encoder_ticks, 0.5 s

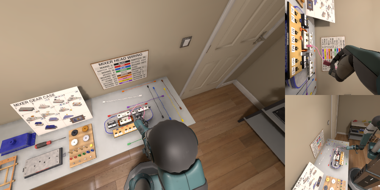R joints -100 47 136 -75 -46, -12 499 217, 32 69 -65, -69 64 34, 0, tips 15 43 108, 19 52 110, 7 45 63. Torso joints 813. Base. Head 82 58. Camera -51 241 930, 7 52 -85, 99 -14 0
913,2587,3593,1194,1527,0,15,43,108,19,52,110,7,45,63,813,0,0,2048,2981,2709

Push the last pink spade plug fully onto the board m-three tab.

915,2587,3593,1193,1527,0,20,58,98,23,36,98,7,45,62,813,-142,4,2011,2981,2709
